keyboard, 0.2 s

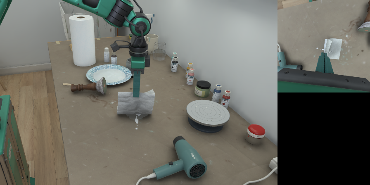R 8 498 821, -1 100 0, -1 0 100, 2. Camera 1400, 2 51 86, 100 -4 0

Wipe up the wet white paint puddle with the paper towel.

> r14 w15 x2
